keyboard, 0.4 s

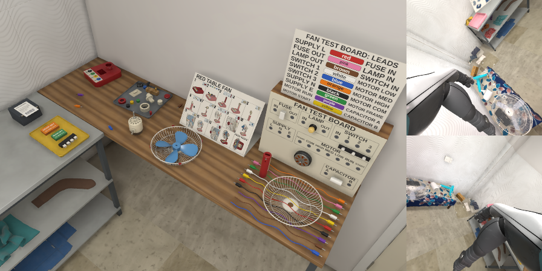R -80 673 7, 4 100 -2, -100 4 2, 96, tips 15 -12 123, 21 106 124, 4 106 125. L -545 699 -605, 12 95 -28, 79 -26 -55, 96, tips 15 12 123, 21 -106 124, 4 -106 125. Base. Camera 1281, 2 71 70, 100 -2 0

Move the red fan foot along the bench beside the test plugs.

B 107 1 -7.6
